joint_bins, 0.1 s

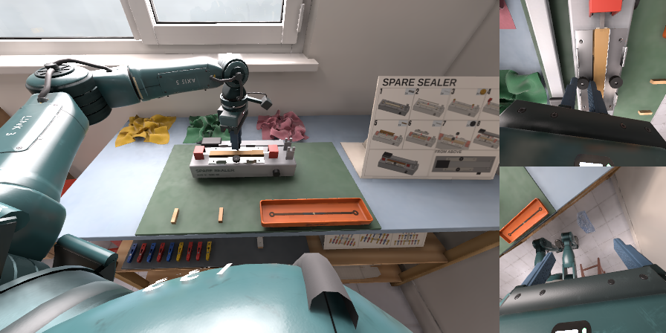R joints 143 70 -107 110 -61 115 -137, 337 -341 305, 0 1 -100, 0 -100 -1, 110. L joints 95 39 -94 87 -86 90 -39, 521 202 95, 1 1 -100, -100 -7 -1, 21. Torso joints 248. Base. Head 18 45. Camera 107 25 438, 67 22 -71, 31 -95 0

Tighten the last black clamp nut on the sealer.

128 128 128 128 128 128 128 255 128 128 129 128 128 128 112 0 128 128 128 128 128 128
